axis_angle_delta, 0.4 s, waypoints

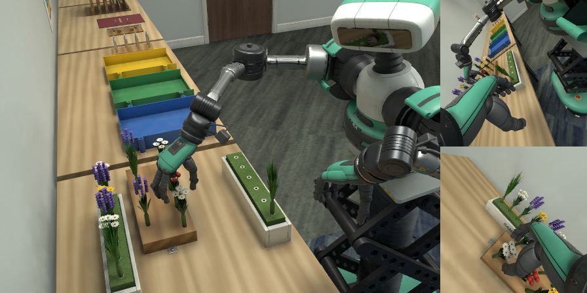R 624 40 153, 0 -1 -100, 94 33 0, 62, tips 15 8 124, 24 85 126, 6 85 125, -10 40 66, -21 39 59. L 309 288 230, 1 0 -100, -25 97 -1, 68, tips 15 -5 124, 21 -88 125, 4 -88 126, -13 -89 121, -27 -88 109. Base. Camera 679 899 807, -16 -83 -53, -97 22 -5

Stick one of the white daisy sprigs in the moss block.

right position: -0.1 0.1 -0.4; rotation: 0.56 -0.82 -0.14 0.2; gripper: 6.2; thumb: 0.0 0.1 0.0; index: 0.0 0.0 0.0; middle: 0.0 0.0 0.0; ring: 0.0 0.0 0.0; little: -0.1 0.0 -0.1
left position: 0.0 0.0 0.0; gripper: 6.8; thumb: 0.0 0.0 0.0; index: 0.0 -0.1 0.0; middle: 0.0 0.0 0.0; ring: 0.0 0.0 0.0
base: 0.0 0.0 0.0
